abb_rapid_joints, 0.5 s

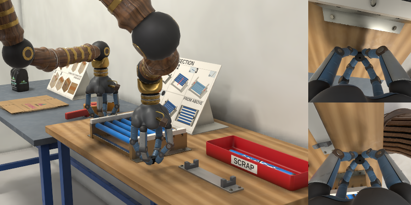R joints 54 46 -121 99 39 -74 -59, 484 -128 46, 0 0 -100, -56 83 0, 25, tips 0 -21 178, 23 -1 178, 1 23 178, -22 0 178. L joints 19 12 3 79 -1 -90 32, 591 439 42, 0 0 -100, -58 -81 0, 24, tips 0 23 178, 22 0 178, 0 -21 178, -22 0 178. Torso joints 669. Base. Camera -309 -1430 582, 51 83 -23, 85 -53 -2
T_ROB_R: MoveAbsJ [54.0,46.3,-121.4,98.6,39.5,-74.3,-59.0], vmax, fine, tool0;
T_ROB_R: g_MoveTo 24.6;
T_ROB_R: Set_thumb [0.0,-21.4,178.1];
T_ROB_R: Set_index [22.6,-0.6,177.8];
T_ROB_R: Set_middle [0.5,22.8,177.9];
T_ROB_R: Set_ring [-21.8,-0.1,177.7];
T_ROB_L: MoveAbsJ [18.9,11.6,2.9,78.7,-0.6,-89.9,32.4], vmax, fine, tool0;
T_ROB_L: g_MoveTo 24.5;
T_ROB_L: Set_thumb [0.0,22.8,177.8];
T_ROB_L: Set_index [22.0,0.2,177.6];
T_ROB_L: Set_middle [-0.1,-21.3,177.8];
T_ROB_L: Set_ring [-22.2,0.3,177.5];
Set_torso [668.6];
Set_base [0.0,0.0,0.0];

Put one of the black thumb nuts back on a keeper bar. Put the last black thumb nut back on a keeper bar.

T_ROB_R: MoveAbsJ [43.0,60.8,-119.7,106.7,51.9,-74.3,-90.3], vmax, fine, tool0;
T_ROB_R: g_MoveTo 9.9;
T_ROB_R: Set_thumb [0.0,-12.6,173.7];
T_ROB_R: Set_index [10.1,-0.3,171.7];
T_ROB_R: Set_middle [0.2,10.1,171.7];
T_ROB_R: Set_ring [-9.6,-0.4,171.7];
T_ROB_L: MoveAbsJ [13.0,11.1,7.8,91.8,-1.2,-102.7,80.7], vmax, fine, tool0;
T_ROB_L: g_MoveTo 9.6;
T_ROB_L: Set_thumb [0.0,14.7,173.7];
T_ROB_L: Set_index [9.4,-0.1,170.8];
T_ROB_L: Set_middle [0.1,-8.2,170.9];
T_ROB_L: Set_ring [-9.7,-0.2,171.4];
Set_base [0.1,-0.2,0.0];
